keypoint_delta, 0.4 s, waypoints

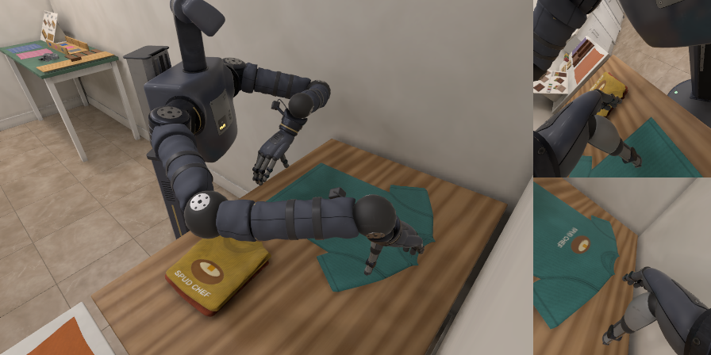R 239 576 473, 0 100 0, 81 0 58, 96, tips 15 -12 123, 21 106 124, 4 106 125, -13 107 122, -28 104 102. L -13 576 823, 0 100 0, 81 0 58, 96, tips 15 12 123, 21 -106 124, 4 -106 125, -13 -107 122, -28 -104 102. Base. Camera 1509, -3 59 81, 100 5 0

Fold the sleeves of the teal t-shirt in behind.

R497500500504502498503499499t500500500i500500500r500500500 L501500500497501500498498498 B500500587
